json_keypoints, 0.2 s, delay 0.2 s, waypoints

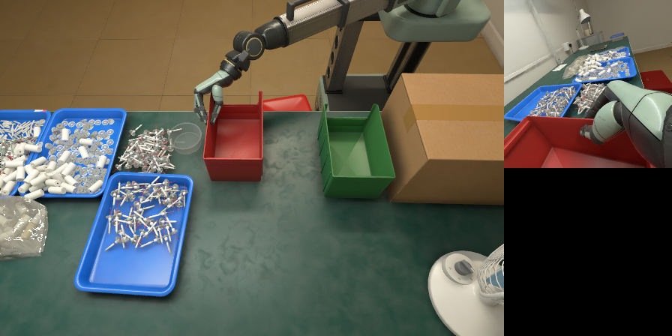R 572 -740 105, 77 -1 -64, -1 -100 0, 0, tips 15 38 124, 20 50 125, 3 50 125, -13 50 122. Camera 1115 -604 759, -51 -2 -86, -1 100 -1
{"arm": {"points": [479.9, -739.5, 181.7, 572.1, -730.2, 104.7, 572.0, -750.2, 104.8], "thumb": [14.9, 38.2, 123.8], "index": [20.3, 50.1, 125.5], "middle": [3.4, 50.5, 124.8], "ring": [-12.8, 50.2, 122.0]}}

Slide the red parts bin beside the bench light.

{"arm": {"points": [499.2, -689.5, 181.7, 591.4, -680.0, 104.8, 591.2, -700.0, 104.7], "thumb": [19.0, 68.1, 110.0], "index": [19.2, 31.9, 116.8], "middle": [4.5, 41.5, 120.9], "ring": [-11.9, 44.8, 119.6]}}
